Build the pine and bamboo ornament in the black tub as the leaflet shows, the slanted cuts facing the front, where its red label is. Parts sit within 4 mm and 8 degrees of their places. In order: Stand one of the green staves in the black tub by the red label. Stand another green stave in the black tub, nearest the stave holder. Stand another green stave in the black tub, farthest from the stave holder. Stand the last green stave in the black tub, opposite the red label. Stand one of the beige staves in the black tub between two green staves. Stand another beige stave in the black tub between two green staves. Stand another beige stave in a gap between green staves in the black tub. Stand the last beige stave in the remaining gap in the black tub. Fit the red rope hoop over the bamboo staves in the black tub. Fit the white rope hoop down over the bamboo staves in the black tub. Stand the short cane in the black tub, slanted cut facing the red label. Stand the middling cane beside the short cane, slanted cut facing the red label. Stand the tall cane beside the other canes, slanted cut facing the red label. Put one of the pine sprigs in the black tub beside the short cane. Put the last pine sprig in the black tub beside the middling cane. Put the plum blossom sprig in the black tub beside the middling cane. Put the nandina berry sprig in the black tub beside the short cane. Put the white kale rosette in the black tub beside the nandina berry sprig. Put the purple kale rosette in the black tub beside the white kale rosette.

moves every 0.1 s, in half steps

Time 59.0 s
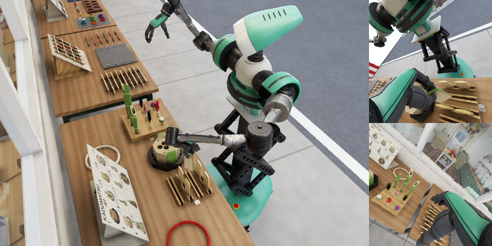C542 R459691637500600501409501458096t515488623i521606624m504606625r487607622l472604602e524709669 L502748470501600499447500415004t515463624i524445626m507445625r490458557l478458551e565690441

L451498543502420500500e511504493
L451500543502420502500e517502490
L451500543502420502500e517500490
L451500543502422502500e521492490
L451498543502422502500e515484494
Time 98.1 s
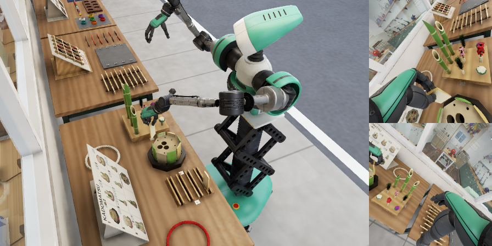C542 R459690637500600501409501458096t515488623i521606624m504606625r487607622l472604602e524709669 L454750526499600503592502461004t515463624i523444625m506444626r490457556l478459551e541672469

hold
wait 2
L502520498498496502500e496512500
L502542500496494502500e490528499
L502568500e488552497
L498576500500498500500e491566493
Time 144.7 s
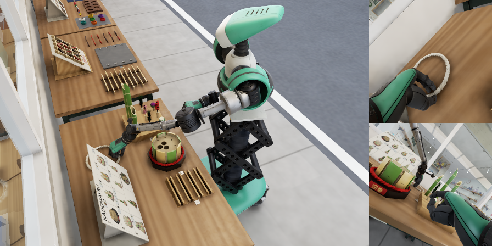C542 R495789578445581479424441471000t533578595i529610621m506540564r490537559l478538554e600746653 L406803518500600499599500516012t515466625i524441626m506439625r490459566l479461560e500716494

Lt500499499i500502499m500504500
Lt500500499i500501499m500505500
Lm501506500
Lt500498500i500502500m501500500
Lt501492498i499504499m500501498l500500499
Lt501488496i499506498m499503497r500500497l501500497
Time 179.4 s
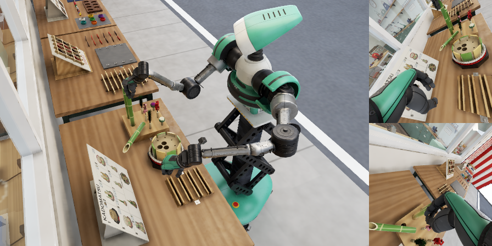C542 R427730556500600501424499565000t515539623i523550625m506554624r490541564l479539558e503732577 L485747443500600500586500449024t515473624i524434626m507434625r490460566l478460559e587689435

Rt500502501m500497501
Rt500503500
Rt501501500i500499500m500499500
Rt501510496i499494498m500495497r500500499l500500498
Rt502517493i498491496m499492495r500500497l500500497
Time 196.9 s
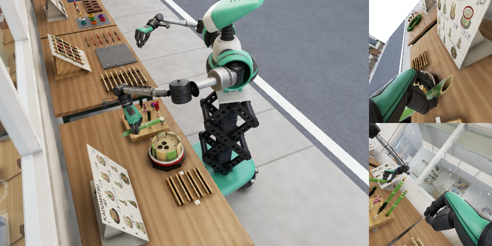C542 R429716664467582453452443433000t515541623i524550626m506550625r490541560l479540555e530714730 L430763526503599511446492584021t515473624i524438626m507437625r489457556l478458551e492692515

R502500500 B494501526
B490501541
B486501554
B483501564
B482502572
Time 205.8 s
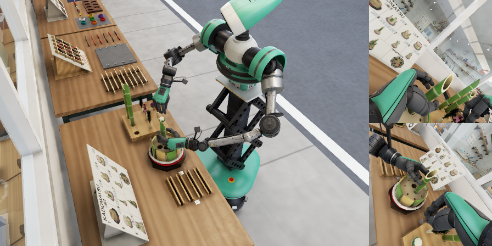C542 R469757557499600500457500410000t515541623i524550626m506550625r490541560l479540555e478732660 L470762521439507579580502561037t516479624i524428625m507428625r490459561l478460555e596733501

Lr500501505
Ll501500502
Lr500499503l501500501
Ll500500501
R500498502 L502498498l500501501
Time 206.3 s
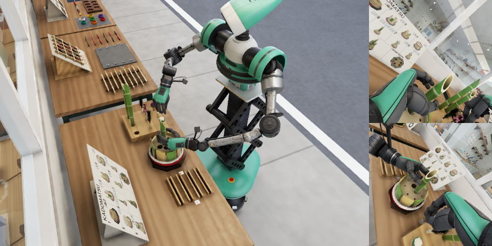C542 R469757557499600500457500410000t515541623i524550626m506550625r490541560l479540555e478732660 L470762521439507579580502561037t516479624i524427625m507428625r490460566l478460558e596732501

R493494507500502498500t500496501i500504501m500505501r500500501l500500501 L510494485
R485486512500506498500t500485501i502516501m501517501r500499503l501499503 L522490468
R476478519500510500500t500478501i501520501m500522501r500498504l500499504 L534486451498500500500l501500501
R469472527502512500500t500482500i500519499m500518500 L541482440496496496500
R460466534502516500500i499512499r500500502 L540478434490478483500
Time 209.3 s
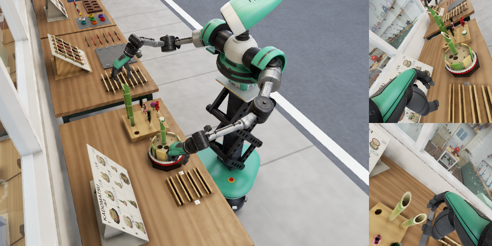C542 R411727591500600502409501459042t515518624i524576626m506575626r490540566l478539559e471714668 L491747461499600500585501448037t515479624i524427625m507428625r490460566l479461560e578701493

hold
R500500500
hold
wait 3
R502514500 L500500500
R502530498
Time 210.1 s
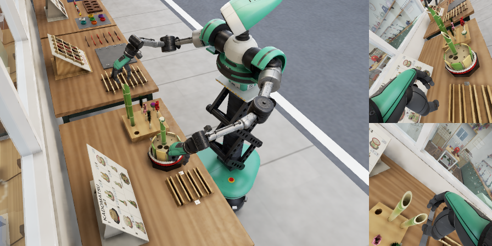C542 R411729591500600502409501459042t515518624i524576626m506575626r490540566l478539559e471714668 L491747461499600500585501448037t515479624i524427625m507428625r490460566l479461560e578701493

R500540498498500500500
R500540498498500502500
R500544500
R502548500
R500550500
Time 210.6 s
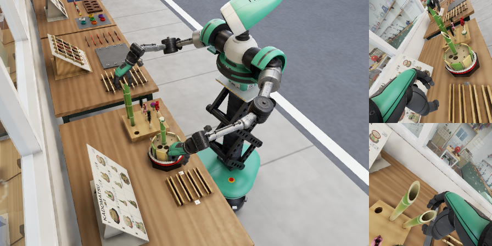C542 R411739591499600501409500459042t515518624i524576626m506575626r490540566l478539559e473718671 L491747461499600500585501448037t515479624i524427625m507428625r490460566l479461560e578701493

R500550500
R500540500
R500528500
hold
R502504500
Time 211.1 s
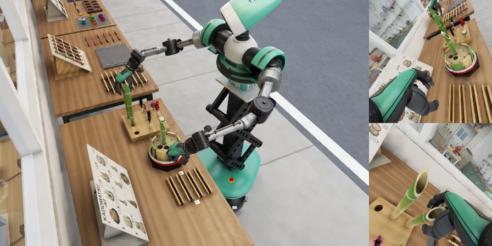C542 R411748591499600501409500459042t515518624i524576626m506575626r490540566l478539559e475721672 L491747461499600500585501448037t515479624i524427625m507428625r490460566l479461560e578701493

hold
hold
Rt500503500i500496500m500497500
Rt500505500i500494500m500495500
Rt500505500i500494500m500495500
Rt500504500i500494500m500495500
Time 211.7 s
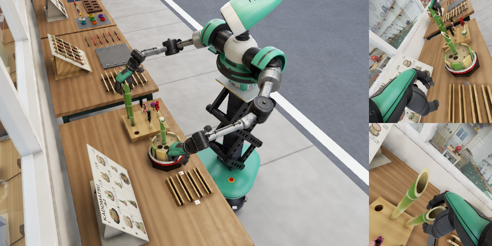C542 R412748590499600501409500459033t515523624i524570626m506570626r490540566l478539559e475721672 L491747461499600500585501448037t515479624i524427625m507428625r490460566l479461560e578701493

Rt500504500i500494500m500495500
Rt500504500i500494500m500495500
Rt500504500i500494500m500494500
Rt500504500i500494500m500494500
Rt500501499i500498499m500499499
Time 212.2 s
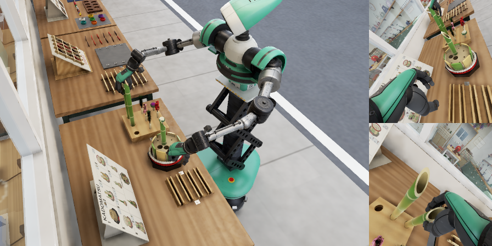C542 R412748590499600501409500459022t515526625i524562626m506563626r490540566l478539559e475721672 L491747461499600500585501448037t515479624i524427625m507428625r490460566l479461560e578701493

Rt501510497i499496498m500497498r500500499l501500499
Rt502519495i498493497m500494497r500500497l501500497
Rt502522493i498490497m499491496
Rt502521494m499490496r500500497l501500497
Ri498488497r500500497
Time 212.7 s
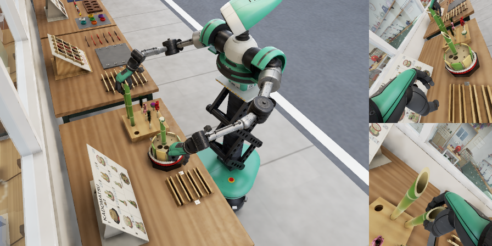C542 R412748590499600501409500459019t515529624i524562626m506563625r490540563l479539556e475721672 L491747461499600500585501448037t515479624i524427625m507428625r490460566l479461560e578701493

Ri498488496l501501498
Rm500490496r500500497l500500498
hold
R500496502r500501497l500500498
R500482502
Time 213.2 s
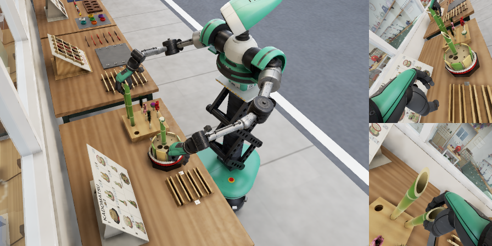C542 R412748591499600501409500459019t515528624i523561626m506563625r490541558l479540553e475721672 L491747461499600500585501448037t515479624i524427625m507428625r490460566l479461560e578701493

R500464500
R500442498r500501499l500501499
R500426500
R500412500
R502410500t501521493r500501499l500501499
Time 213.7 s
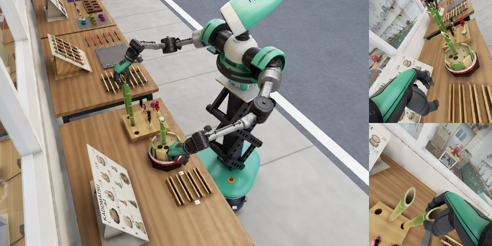C542 R411731590499600501409500459019t515528624i523561626m506563625r490542557l478541551e473717669 L491747461499600500585501448037t515479624i524427625m507428625r490460566l479461560e578701493

R502416500e484464482
R502430500
R500452502
R500470500
R500486500
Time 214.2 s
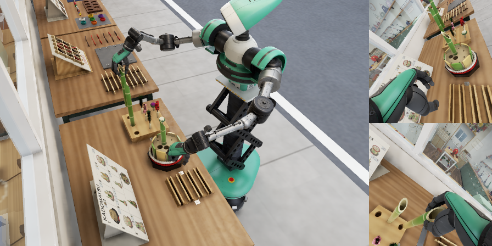C542 R411717590499600501409500459019t514528624i523561626m506563625r490542556l478542551e470710665 L491747461499600500585501448037t515479624i524427625m507428625r490460566l479461560e578701493

hold
hold
R494490481500498500500
R488478460500494500500
R479462433500490500500
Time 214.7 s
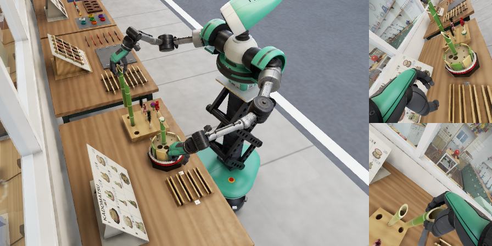C542 R409714585500600501410500456019t514528624i523561626m506563625r490542556l478542551e469709661 L491747461499600500585501448037t515479624i524427625m507428625r490460566l479461560e578701493

R473454414500486500500
R479452401500484500500
R490456394498482502500
R512466393498482502500
R534478393498482502500
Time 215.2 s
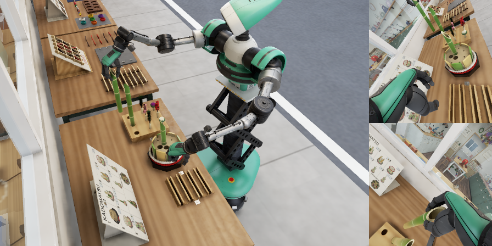C542 R407704560501600501417501444019t514528624i523561626m506563625r490542556l478542551e468697637 L491747461499600500585501448037t515479624i524427625m507428625r490460566l479461560e578701493

R556494400500484502500
R567506407500484502500
R574510412498484502500
R578512412498484502500e517504460
R578514414500484500500
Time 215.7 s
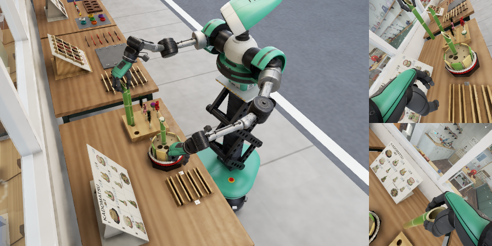C542 R425706536499600500426499432019t514528624i523561626m506563625r490542556l478542551e473696623 L491747461499600500585501448037t515479624i524427625m507428625r490460566l479461560e578701493

R578514414500486500500
R578514414498486500500
R580514415498484500500
R582516419500484500500
R587516427500484500500
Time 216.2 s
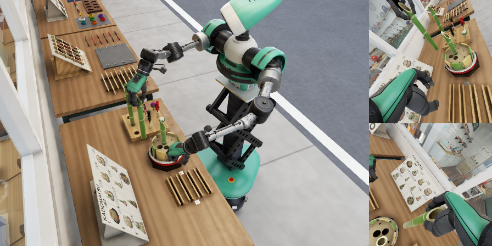C542 R446710514499600500436500423019t514528624i523561626m506563625r490542556l478542551e481696609 L491747461499600500585501448037t515479624i524427625m507428625r490460566l479461560e578701493

R596520449500482500500
R604526472498482500500
R599528499498484500500e494544513
R585526518500488500500e489542523
R560520521500492500500e490528519
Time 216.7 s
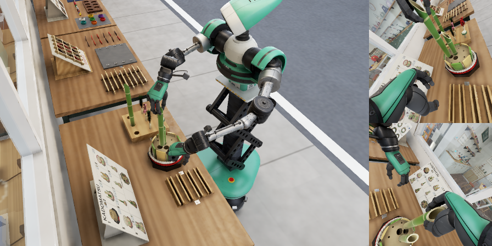C542 R470717510499600499447499415019t514528624i523561626m506563625r490542556l478542551e483704608 L491747461499600500585501448037t515479624i524427625m507428625r490460566l479461560e578701493

R539512514500494498500e495520511
R519504508t503521493r499501500
R506502503
hold
hold
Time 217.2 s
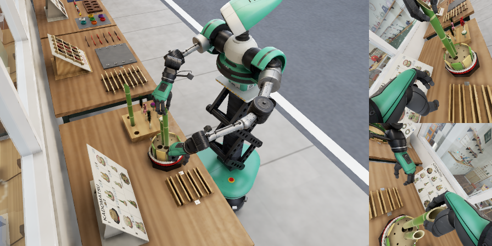C542 R473718511500600499449499414019t515528624i523561626m506563625r490543556l478542551e482707609 L491747461499600500585501448037t515479624i524427625m507428625r490460566l479461560e578701493

hold
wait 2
R497508508
R494518513500498500500
R494524515
R497524512
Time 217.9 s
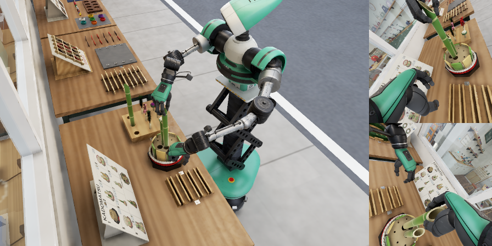C542 R473721513500600499450499414019t515528624i523561626m506563625r490543556l478542551e481709612 L491747461499600500585501448037t515479624i524427625m507428625r490460566l479461560e578701493

R497522506
R498518502
hold
hold
hold
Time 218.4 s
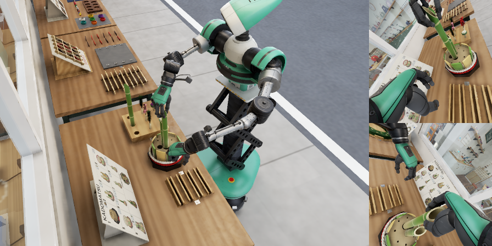C542 R472725514500600500450499413019t515528624i523561626m506563625r490543556l478542551e481711613 L491747461499600500585501448037t515479624i524427625m507428625r490460566l479461560e578701493

hold
R502500500
hold
R504500500
hold
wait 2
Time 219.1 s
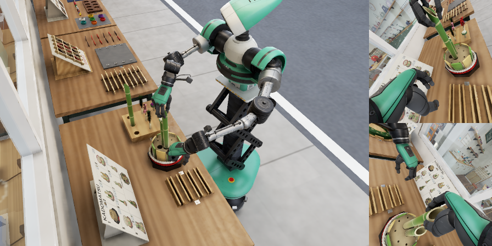C542 R473725514500600499450499413019t515528624i523561626m506563625r490543556l478542551e481712613 L491747461499600500585501448037t515479624i524427625m507428625r490460566l479461560e578701493

R500506500
R500512500500498500500
R502516500
R502516500
R500522500
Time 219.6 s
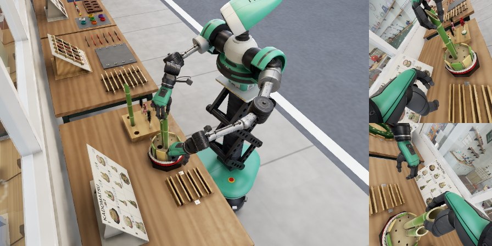C542 R473728514500600500451500413019t515528624i523561626m506563625r490543556l478542551e481713614 L491747461499600500585501448037t515479624i524427625m507428625r490460566l479461560e578701493

R500528502
R500532502
R500534500
R500536500
R500536502
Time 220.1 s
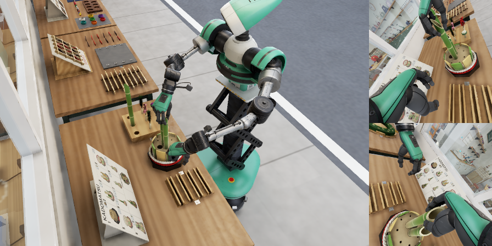C542 R473737514500600500451500413019t515528624i523561626m506563625r490543556l478542551e482718615 L491747461499600500585501448037t515479624i524427625m507428625r490460566l479461560e578701493

R500530500
R500524500
R500512500
hold
hold
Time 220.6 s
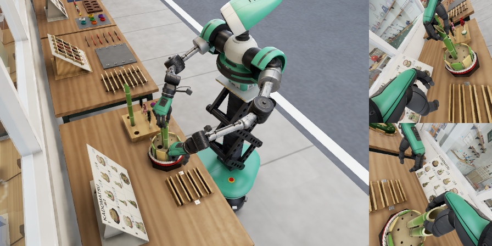C542 R473741514500600499451499413020t515528624i523562626m506563625r490543556l478542551e482720616 L491747461499600500585501448037t515479624i524427625m507428625r490460566l479461560e578701493

Rt501511497i499494498m500495498
Rt500500501i500499500m500499500
Rt500499500i500501500m500501500
Rt500499500i500502500m500502500
R502502500t500499499i500503500m500503500
Rt500498500i500503500m500503500
Rt500494500i500509500m500507500r500498503l500499503
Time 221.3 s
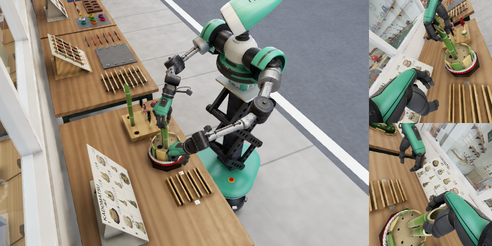C542 R473742514500600500451500413027t514524624i524566626m506567625r490543556l478542551e482720616 L491747461499600500585501448037t515479624i524427625m507428625r490460566l479461560e578701493

Rt501496500r500499503
Ri500505500r500498507l501498506
Rl501499503
Rr500500503l500501503
Rr500500502l500500502
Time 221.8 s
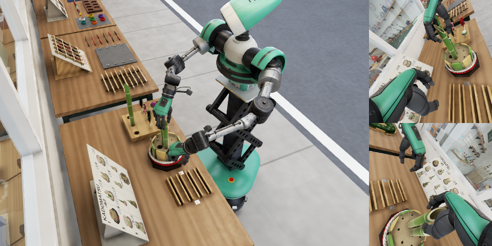C542 R473742514500600500451500413036t515521624i524572626m506572625r490541563l478540557e482720616 L491747461499600500585501448037t515479624i524427625m507428625r490460566l479461560e578701493

Rr500500502
hold
Rr500500501l501500501
hold
hold
R498498502l500499501
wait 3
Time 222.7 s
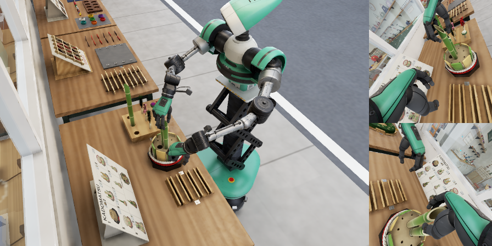C542 R473742514500600500451500413036t515521624i524572626m506572625r490541566l478539560e482720617 L491747461499600500585501448037t515479624i524427625m507428625r490460566l479461560e578701493

R500478500t500497500i500503500m500503500
R500454500
R502432500
R500420502
R495414506
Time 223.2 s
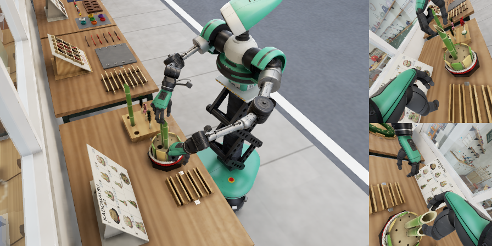C542 R473730514500600499451499413042t515518624i524575626m506575625r490541566l478539560e481715614 L491747461499600500585501448037t515479624i524427625m507428625r490460566l479461560e578701493

R486418515500496500500e488454497
R463442542500490500500e475472527
R438462569500484500500
R424478586502480500500
R422480588500478500500
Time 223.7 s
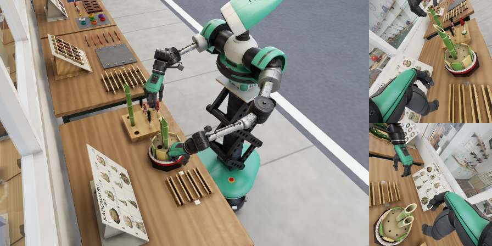C542 R462716526499600500460500409042t515518624i524575626m506575625r490541566l478539560e475709622 L491747461499600500585501448037t515479624i524427625m507428625r490460566l479461560e578701493

R424480586500478500500
R424480584500478500500
R424480584502480500500
R424482586502480498500
R424480586500480500500
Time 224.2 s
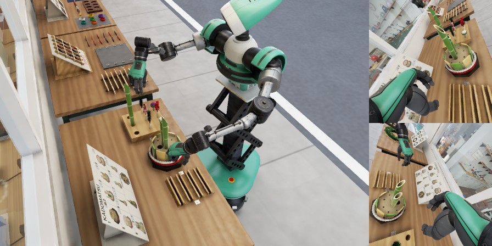C542 R442711548500600500477500403042t515518624i524575626m506575625r490541566l478539560e470709637 L491747461499600500585501448037t515479624i524427625m507428625r490460566l479461560e578701493

R422480586500478500500
R422480586500478500500
R426484582500480500500
R438498569502484500500
R451516555502486500500
